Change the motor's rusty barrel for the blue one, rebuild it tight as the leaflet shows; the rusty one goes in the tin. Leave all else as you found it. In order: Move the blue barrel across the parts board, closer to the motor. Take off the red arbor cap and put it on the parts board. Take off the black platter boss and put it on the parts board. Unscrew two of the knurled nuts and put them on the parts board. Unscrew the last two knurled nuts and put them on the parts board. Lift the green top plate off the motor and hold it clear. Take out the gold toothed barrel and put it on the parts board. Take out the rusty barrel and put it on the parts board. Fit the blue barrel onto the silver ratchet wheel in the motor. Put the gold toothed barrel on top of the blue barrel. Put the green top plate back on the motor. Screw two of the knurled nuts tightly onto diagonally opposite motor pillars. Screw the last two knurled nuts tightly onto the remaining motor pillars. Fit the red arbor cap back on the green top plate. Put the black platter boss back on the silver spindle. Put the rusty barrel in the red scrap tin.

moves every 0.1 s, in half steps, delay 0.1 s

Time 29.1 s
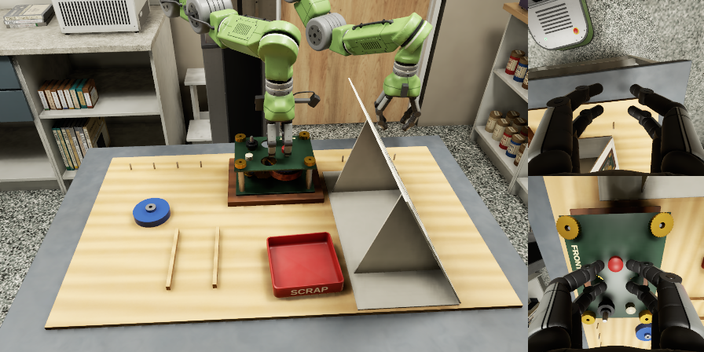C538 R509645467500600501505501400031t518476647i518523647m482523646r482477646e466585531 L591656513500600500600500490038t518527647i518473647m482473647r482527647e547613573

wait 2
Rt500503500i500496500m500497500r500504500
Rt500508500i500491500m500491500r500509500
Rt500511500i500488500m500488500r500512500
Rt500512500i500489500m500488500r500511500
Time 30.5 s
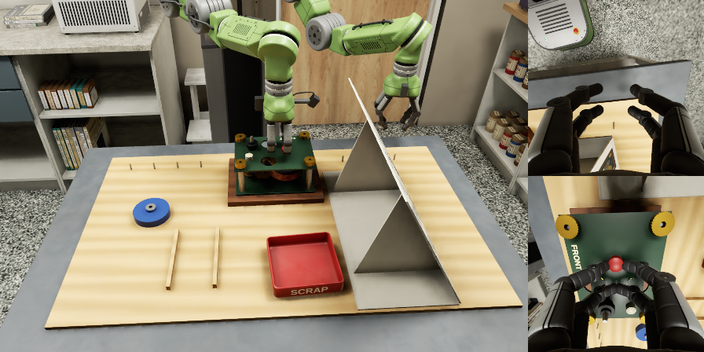C538 R509645467500600501505501400015t518485645i518515646m482505641r482496641e466585531 L591657513500600500600500490038t518527647i518473647m482473647r482527647e547613573

R499486502t500526486i500461476m500474484r500526484
Rt500530483i500457471m500470480r500530479
R497492503t500533480i500453466m500466475r500534474
Rt500532481i500454467m500467476r500533475
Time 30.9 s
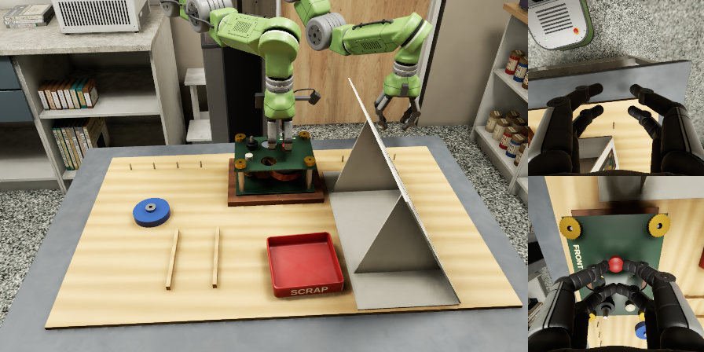C538 R509643467500600500505500400015t518485645i518516646m482505641r482496642e466584531 L591656513500600500600500490038t518527647i518473647m482473647r482527647e547613573

Rt500526486i500460476m500474484r500526483
Rt500520491i500468483m500482490r500519490
Rt500517493i500473487m500486493r500514493
hold
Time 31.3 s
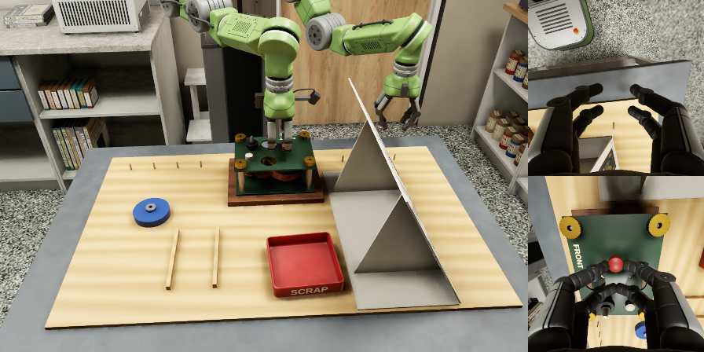C538 R509643467500600500505501400015t518484646i518516646m482505642r482495642e466584531 L591657513500600500600500490038t518527647i518473647m482473647r482527647e547613573

hold
R497490501t500516493i500475488m500488494r500513493 Le499490502
R497478501t500514495i500479491m500491496r500509496
R497464501t500512496i500482493m500494498r500506497
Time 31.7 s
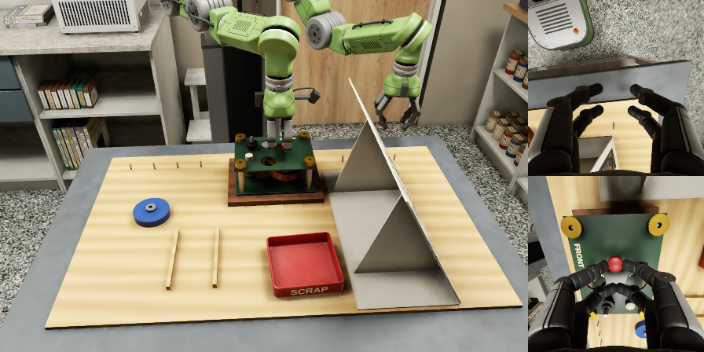C538 R509642467500600500505500400016t518484646i518515646m482506642r482495643e466583531 L591656513500600500600500490038t518527647i518473647m482473647r482527647e546613573

R490460503t500510496i500484494m500496498r500504498
R462460500500498500500i500486495m500497499r500503499
R427472496500496500500t500509496i500487495m500498499r500503499
R403486494500496500500
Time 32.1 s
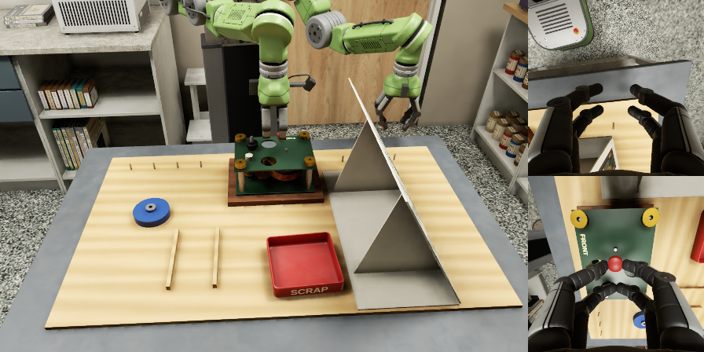C538 R504634466500600500506500400017t518483646i518516647m482506643r482494643e465580532 L591657513500600500600500490038t518527647i518473647m482473647r482527647e546612573

R391498492500494500500t500511496i499484494m500495498r500505498
R387502491500494500500t501512496i499483493m500493497r500507497
R389504491502494501500t501513495i499481492m500492496r500509496
R393514493501494503500t500514494i499479491m500490495r500510495
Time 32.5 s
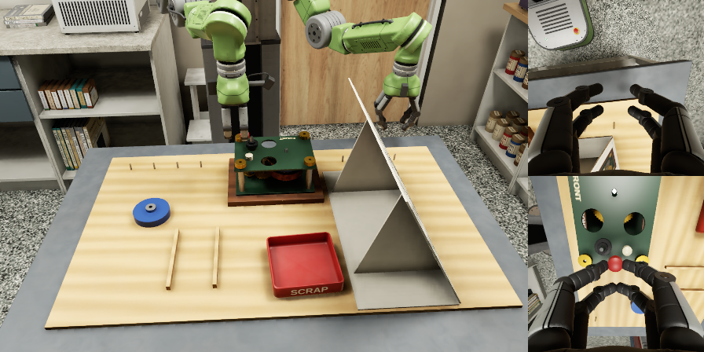C538 R482634464501600500510500400017t518483646i518516646m482506643r482494643e454582535 L591656513500600500600500490038t518527647i518473647m482473647r482527647e546612573

R401530493499494502500t500516493i499477490m500489494r500512494e462532506 Le501498498
R427560496i499478490r500511494
R454588499t500515494
R475600500t500513495i499480492m500492497r500509496
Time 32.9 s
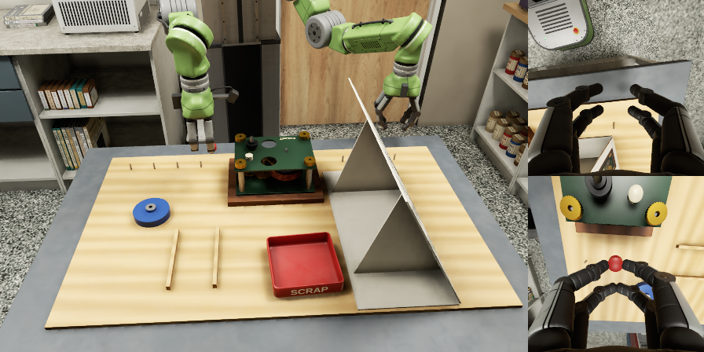C538 R465641463501600500513500401016t519484646i518516646m482506643r482495643e446588537 L591656513500600500600500490038t518527647i518473647m482473647r482527647e546612573

R485598501500498500500t500515494i499478490m500490495r500510495
R493584502
R497568501
R499544502
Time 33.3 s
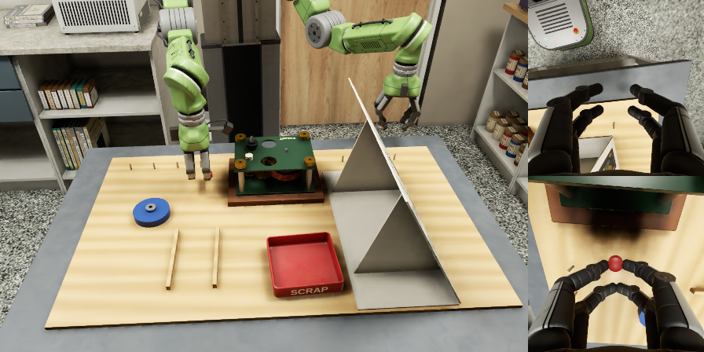C538 R461663463500600501514501401016t519484646i518516646m482506643r482495643e444597538 L591656513500600500600500490038t518527647i518473647m482473647r482527647e546612573

R499528502
Rt500512495i500481492m500493497r500507496
R501502503t500508498i500488496m500499500r500501500
Rt500506498i500490497m500501501r500499501
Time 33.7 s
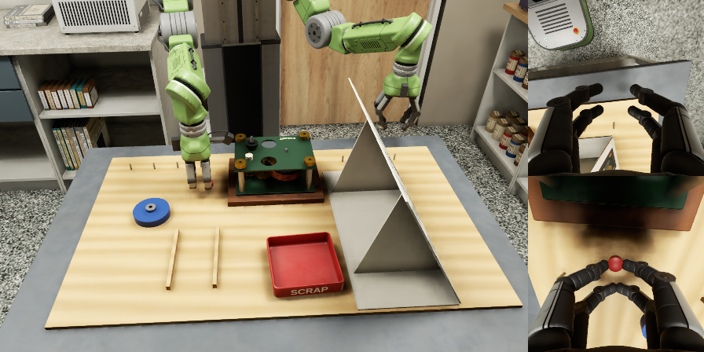C538 R461668462500600500514500401016t519483646i518516646m482506643r482494643e444599538 L591656513500600500600500490038t518527647i518473647m482473647r482527647e546612573

R499500502
Rt500507497r500500499
Rr500501499
hold
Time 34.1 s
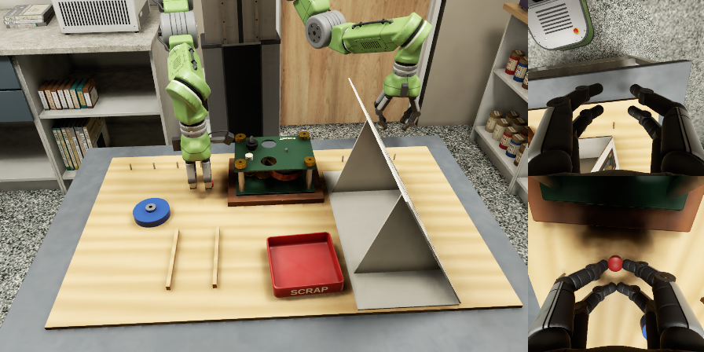C538 R461668462500600500514500401017t519483647i518516647m482507644r482493644e444599538 L591656513500600500600500490038t518527647i518473647m482473647r482527647e546612573

hold
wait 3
R501500503
hold
hold
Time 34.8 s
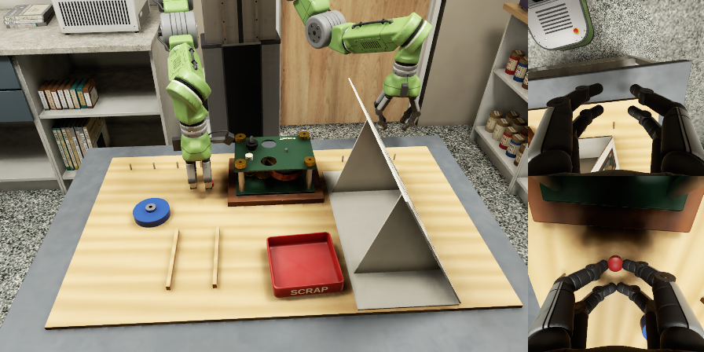C538 R461668462500600500514500401017t519483646i518516647m482507644r482493643e444599538 L591656513500600500600500490038t518527647i518473647m482473647r482527647e546612573

hold
Rt500504499i500495498 L468500487500496500500t500499500i500501500m500501500r500499500
Rt500499500i500499500r500501500 L438504472500490500500
Ri500501500m500501500r500499500 L414504462500486500500
R497498501t500499500i500502500m500502500r500498500 L404502459498486499500
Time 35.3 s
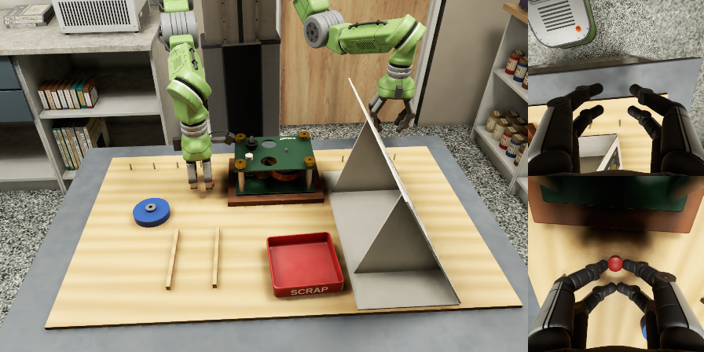C538 R461668463500600500514500401018t519482647i518516647m482507644r482493643e444599538 L585657510500600501600500493036t518526647i518474647m482474647r482526647e544612574

R497488501t500499500i500503500m500503500r500497500 L400494459498490499500
R497476501t500498500i500503500m500504500r500496500 L399484461499494502500e482492490
R502458501t500492500i500508500m500513502r500487502 L402472466e484490484
R503442503t500493500m500514502r500486502e503486499 L403462469
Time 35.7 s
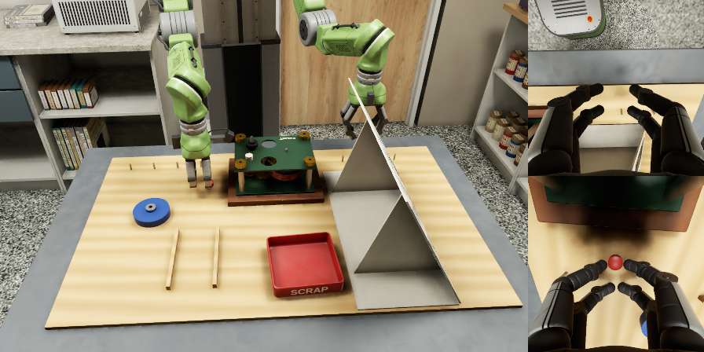C538 R461666462500600500514500401023t519480647i518519647m482510644r482490644e444598538 L564656501501600500600499501036t518526647i518474647m482474647r482526647e540610573

R508422503t500496500m500512502r500487502e505478498 L407450475499506502500e492486487
R513410506500498500500m500507502 L413440476499514502500
R519402506m500504501r500496501 L419436470499518502500
R526406509502496501500 L425440460499520502500
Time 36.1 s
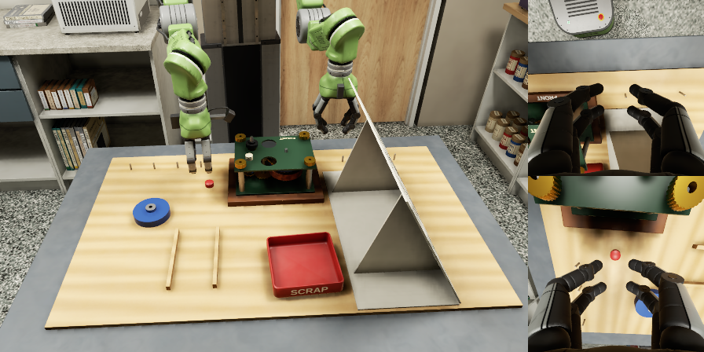C538 R463650463501600499514499401036t519474647i518526647m482524646r482476646e445593538 L545646495501600500600499497036t518526647i518474647m482474647r482526647e536607569

R550426513502492501500 L437456436501526503500
R576454520502488501500 L449474415502534501500
R586478521502488501500 L460486406499556502500
R583492522502488501500 L469492407497576501500
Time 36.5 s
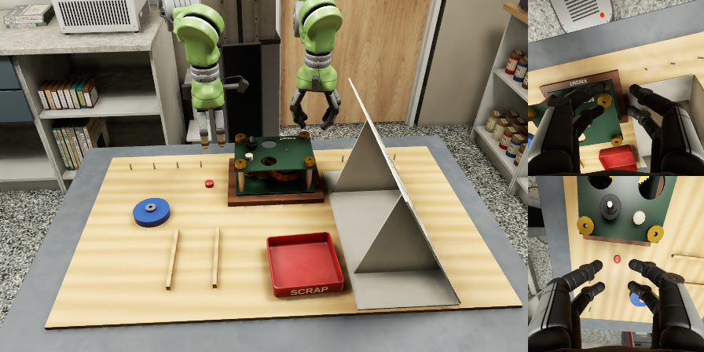C538 R473635466500600500520500402036t519474647i518526647m482526647r482475646e449586538 L531637482501600501598500478036t518526647i518474647m482474647r482526647e533598555

R568498519500490500500 L477494418497590501500
R549498517501492498500 L481496432497596501500
R526498511 L485496451497600501500
L489496464497600501500
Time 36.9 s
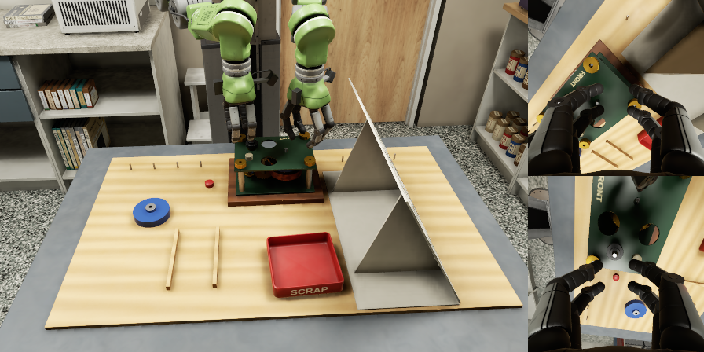C538 R488634469499600500527500404036t519474647i518526647m482526647r482475646e455584538 L525636464500600502567501425036t518526647i518474647m482474647r482526647e530596537

R499498504 L493498472497600501500
L493500477497596501500
L496506482497572501500
L498512487497546501500
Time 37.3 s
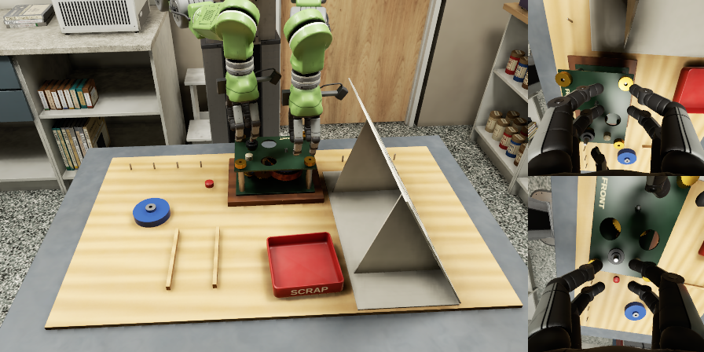C538 R488634469500600500528500404036t519474647i518526647m482526647r482475646e455583538 L523636457500600501500501400036t518526647i518474647m482474647r482526647e529595530

L499508496497522501500
hold
L499498504
hold
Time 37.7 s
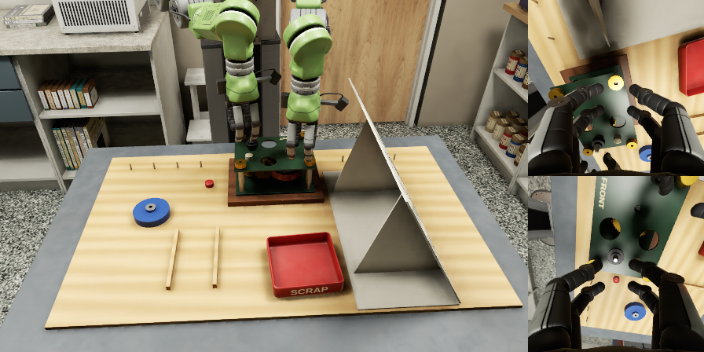C538 R489634469500600501528501404036t519474647i518526647m482526647r482475646e455583538 L522638455500600500479500402036t518526647i518474647m482474647r482526647e529595529

hold
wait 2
L501498503
L502498505
hold
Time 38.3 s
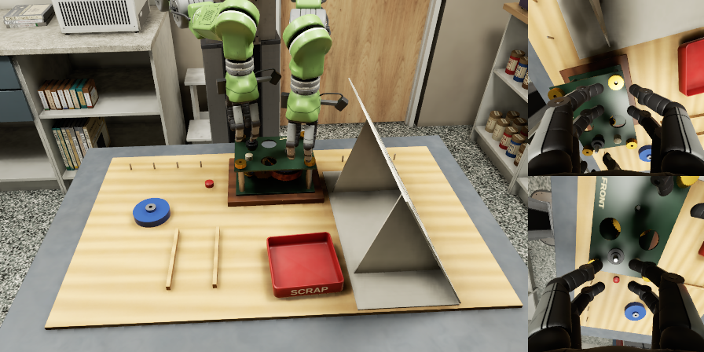C538 R488634469500600501528501404036t519474647i518526647m482526647r482475646e455583538 L522638455500600500479500402036t518526647i518474647m482474647r482526647e529596529

hold
hold
R499514502499500502500
R499528502
